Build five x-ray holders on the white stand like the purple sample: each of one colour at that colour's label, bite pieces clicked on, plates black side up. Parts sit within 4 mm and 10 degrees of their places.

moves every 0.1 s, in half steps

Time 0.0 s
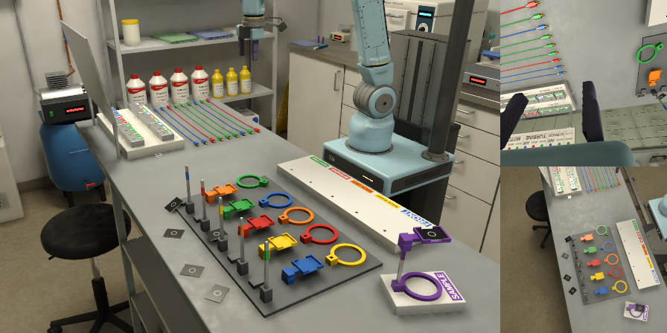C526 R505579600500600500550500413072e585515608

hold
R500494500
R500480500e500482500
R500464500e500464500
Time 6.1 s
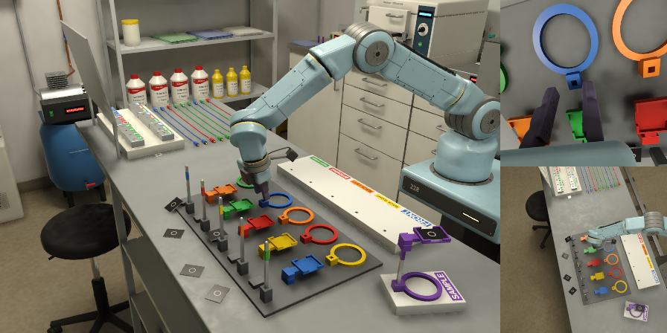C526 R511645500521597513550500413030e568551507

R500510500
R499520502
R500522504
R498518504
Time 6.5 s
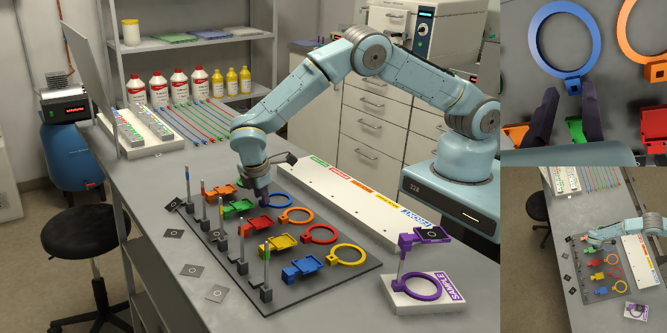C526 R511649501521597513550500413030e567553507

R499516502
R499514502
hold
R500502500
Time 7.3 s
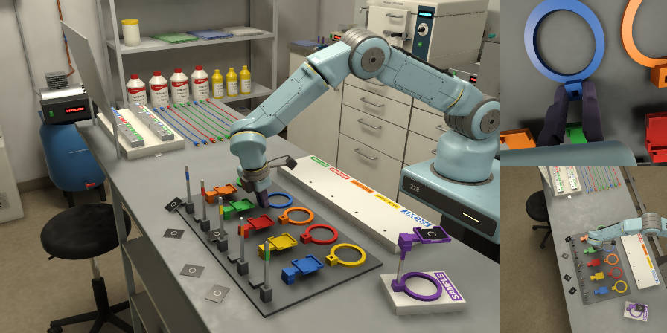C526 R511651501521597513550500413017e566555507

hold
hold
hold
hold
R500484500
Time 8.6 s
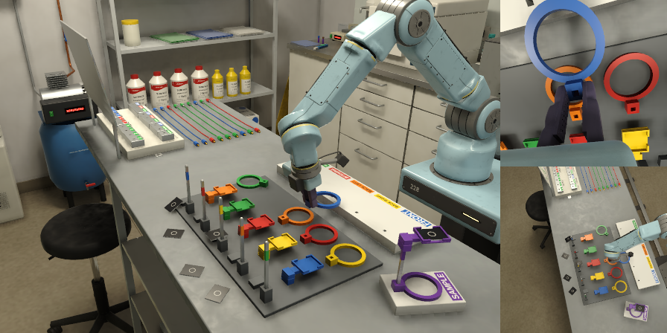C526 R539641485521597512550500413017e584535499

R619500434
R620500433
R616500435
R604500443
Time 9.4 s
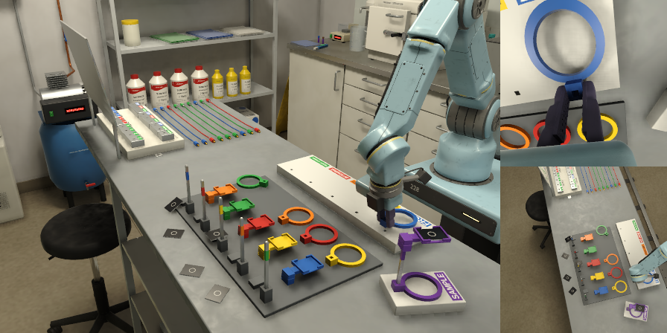C526 R579642463521597513550500413017e604525487

hold
hold
R498500499
hold
R499502497
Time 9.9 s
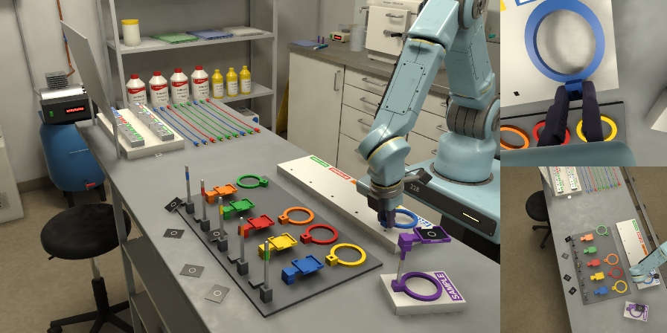C526 R579642463521597512550500413017e604525487

R499506497
R499510497
R498512499
R500514500
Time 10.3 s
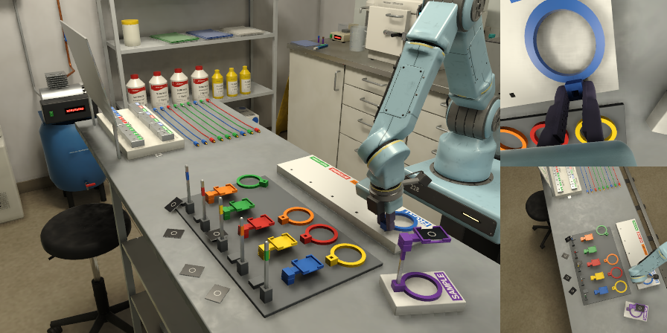C526 R579643462521597513550500413017e604527486

R500512500500500500510
R500508500500500500507
hold
hold
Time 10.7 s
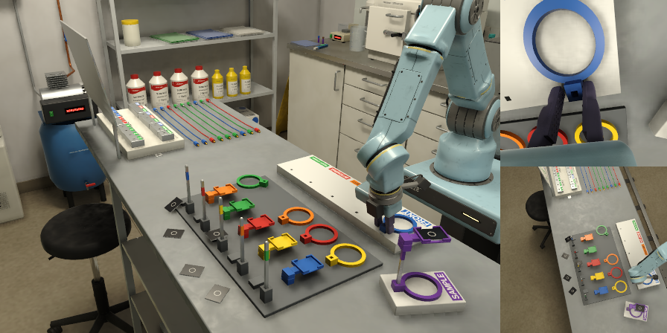C526 R579645462521597512550500413024e603528485

hold
hold
R501484498
R502470496500500500506
R498470495
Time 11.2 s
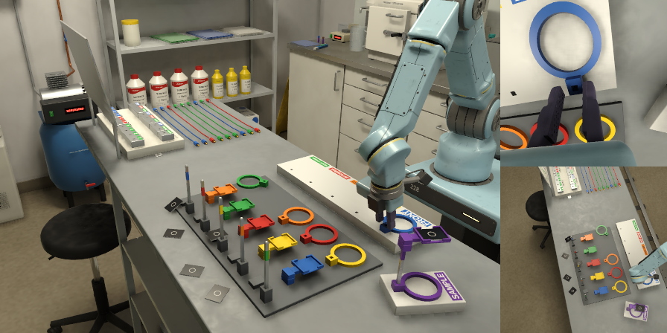C526 R579641462521597512550500413024e604526486

R487482490
R461494475
R437502460
R410510442
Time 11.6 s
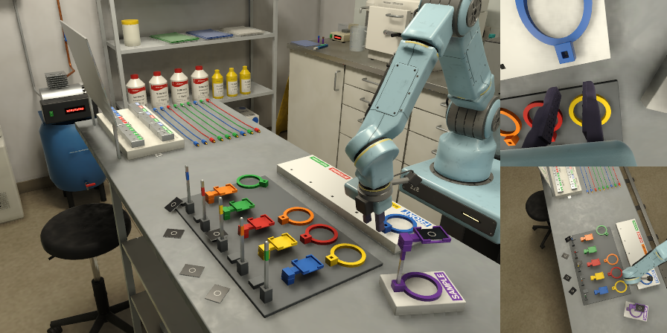C526 R569640455521597513550500413030e602529485

R395514433
R398518435
R412520443
R441516461
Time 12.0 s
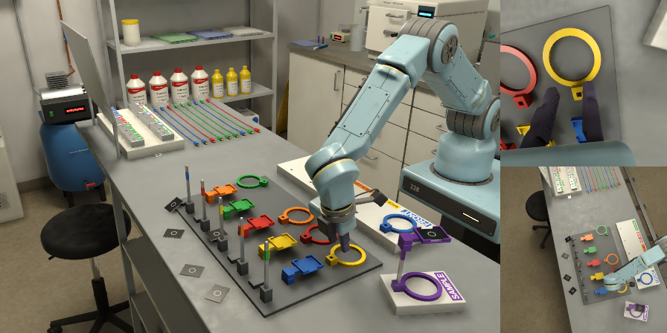C526 R548644442521597513550501413030e590545477

R465510479
R486504491
hold
hold
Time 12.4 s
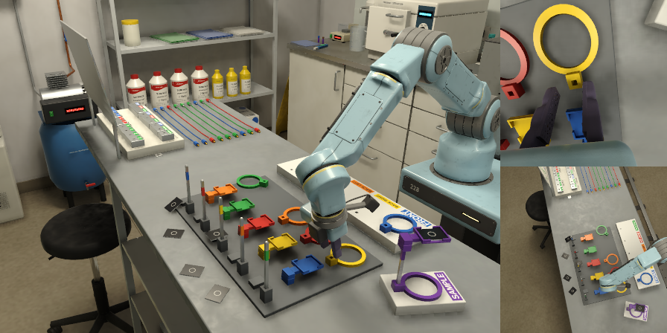C526 R545645440521597513550500413030e587549476

hold
R499510502
R499520502
R499524502
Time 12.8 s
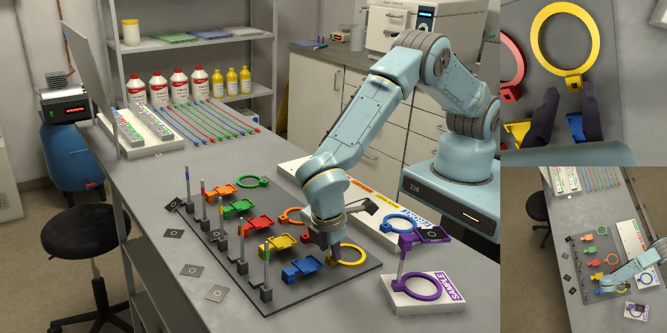C526 R545647441521597513550500413030e587550475

R499520502
R498518504
R499514502
R500508500
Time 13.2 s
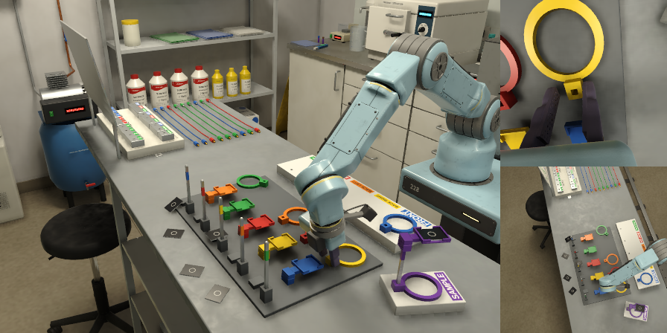C526 R545651441521597513550500413030e586553475

hold
hold
R500500500500500500470
hold
hold
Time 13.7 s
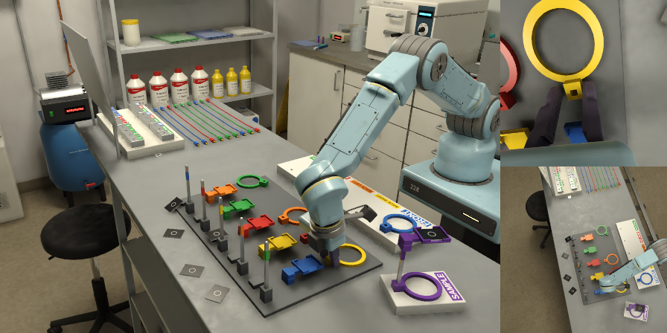C526 R545651441521597513550500413021e586553475

hold
hold
hold
hold
hold
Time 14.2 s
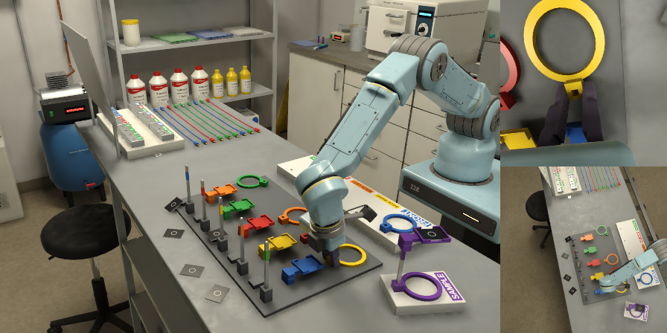C526 R545651441521597513550500413017e586553475

R500482500
R502464505
R511446523
R523438544
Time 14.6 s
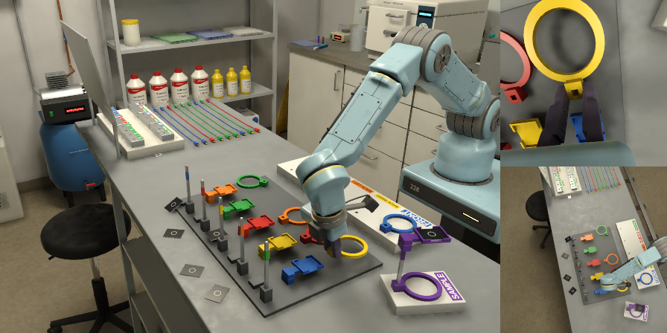C526 R546644443521597512550500413017e588547477

R539452573
R553478600
R559494614
R563498616e534440551
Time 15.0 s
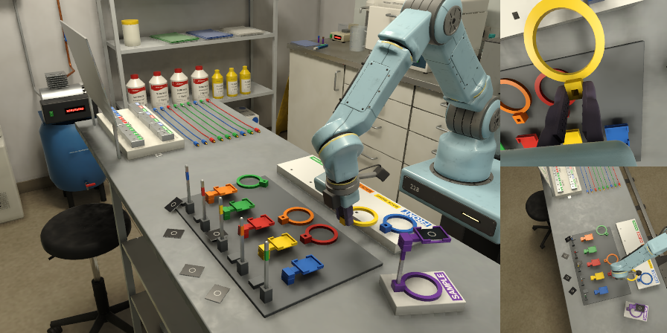C526 R557638463521597512550500413017e595531489

R557506604
R544514585
R527520555
R514518526
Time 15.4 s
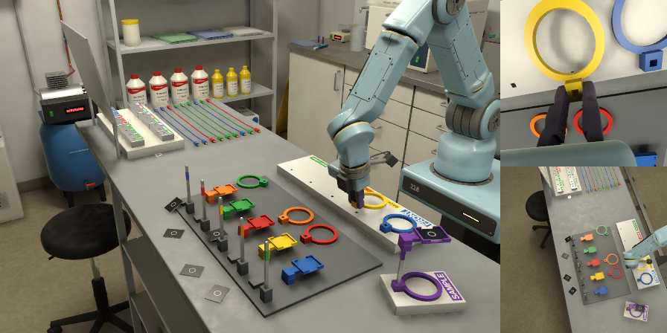C526 R567640481521597512550500413017e598524496

hold
R501504503
hold
hold
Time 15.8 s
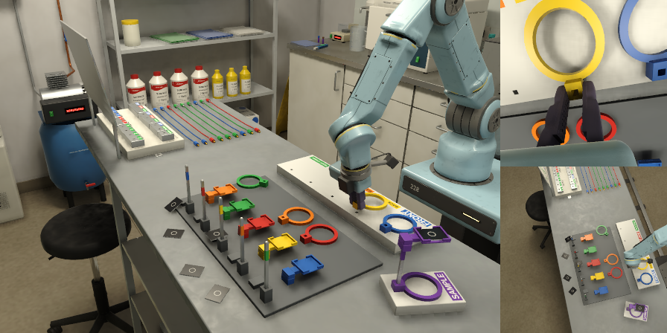C526 R568642483521597512550500413017e598525496

R500508500
R501516498
R501518498
R500514500500500500510
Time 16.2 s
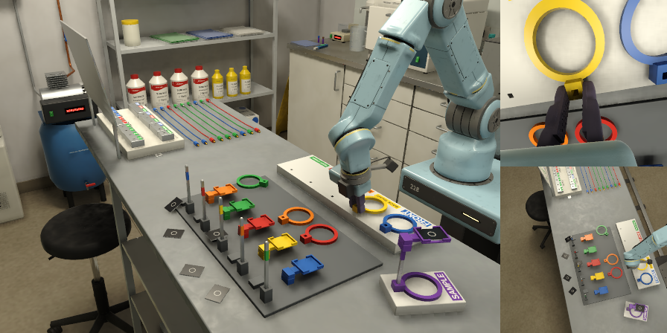C526 R568644482521597513550500413017e596526495

R500508500500500500507
hold
hold
hold
hold
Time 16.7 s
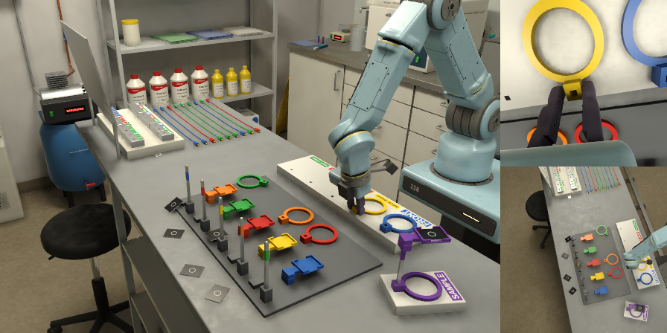C526 R568645482521597513550500413024e596527495

R501484498
R500470496500500500506
R496472494
R487482490
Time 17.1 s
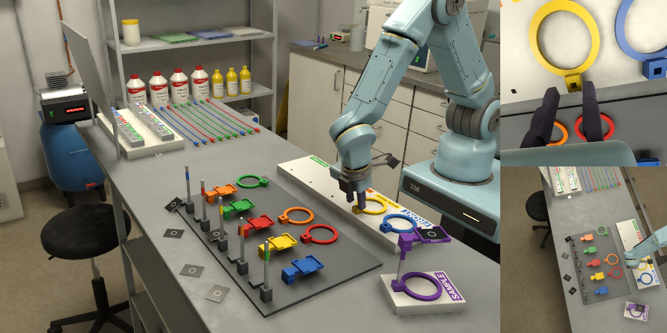C526 R567641481521597512550500413030e598524496

R463492476
R437500460
R410510442
R396516434
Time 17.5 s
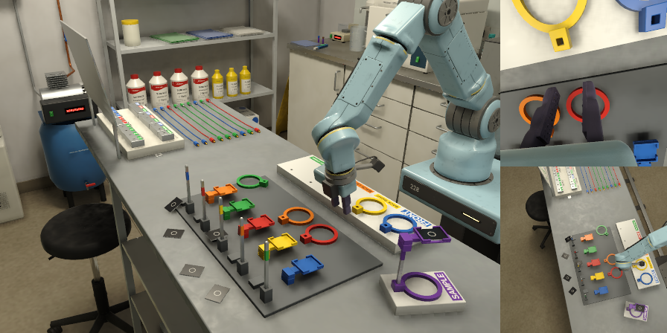C526 R554640473521597513550500413030e592531492

R400518435
R414518444499502502500
R440514463
R467510480
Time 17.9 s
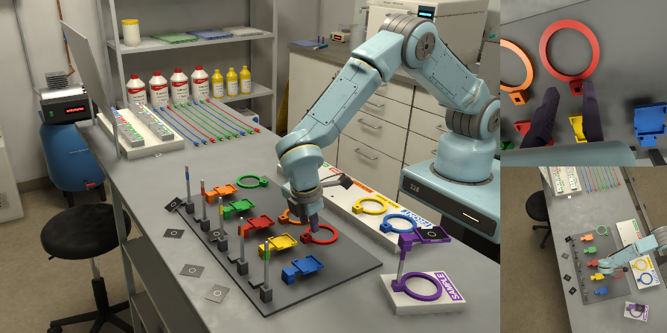C526 R536644462521597513549501413030e582545486

R486504491
hold
hold
R500500500
R500502500
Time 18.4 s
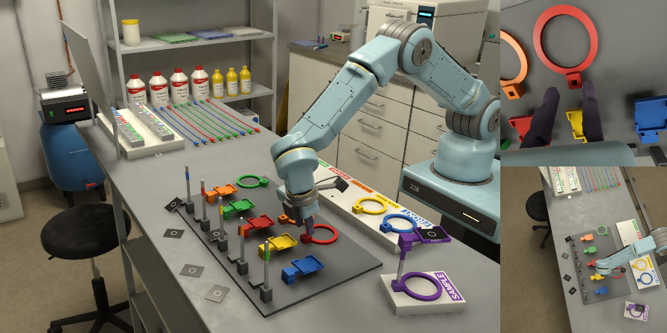C526 R534644460521597512549501413030e581547485

R499510502
R498520504
R498524504
R499522502
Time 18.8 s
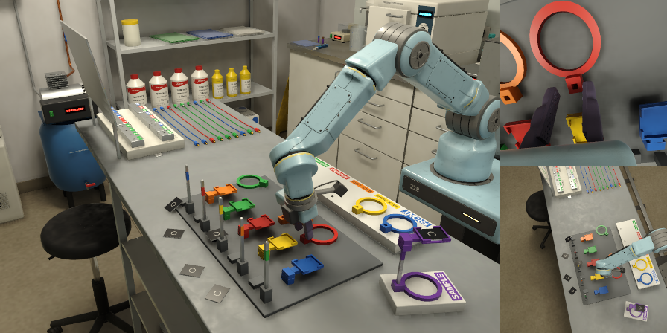C526 R534648461521597512549501413030e580549485

R499518502
R499514502
hold
R500502500
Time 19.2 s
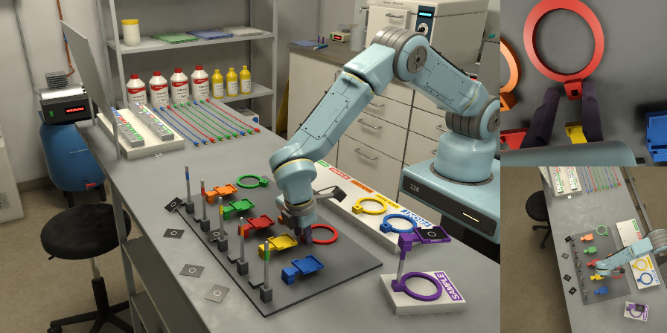C526 R534651461521597512549501413030e579551485

R500500500500500500470
hold
hold
hold
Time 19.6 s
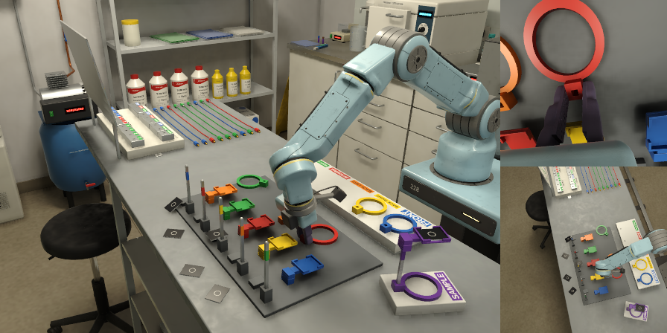C526 R534651461521597512549501413017e579551485

hold
hold
hold
hold
R500484500
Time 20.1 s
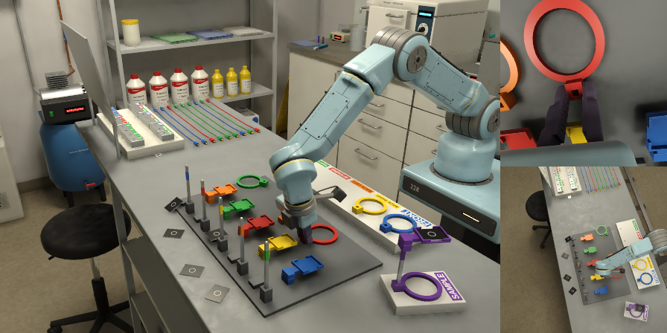C526 R534651461521597512549501413017e579551485

R500468504
R504456524
R508456550
R514472584
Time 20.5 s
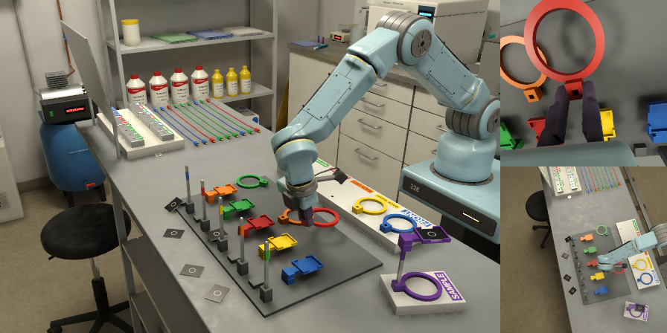C526 R535643467521597512549501413017e582543489

R519490610
R520498627
R522500632
R522500632500498500500
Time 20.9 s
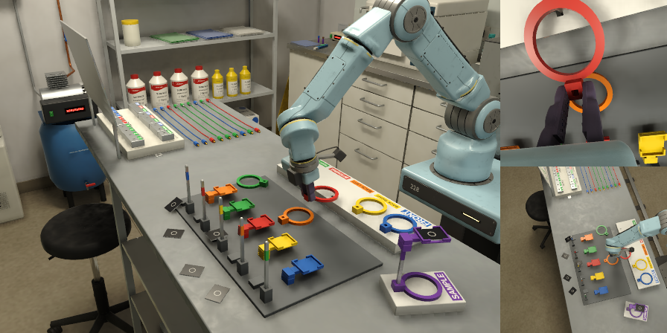C526 R540642497521597512549500413017e583534503

R522500632
R520500618
R518500594
R510500560
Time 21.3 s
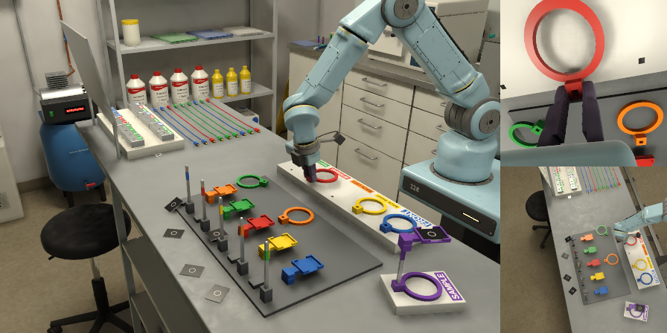C526 R544642520521597512550500413017e584528516

R505500531
R501500512
hold
hold
hold
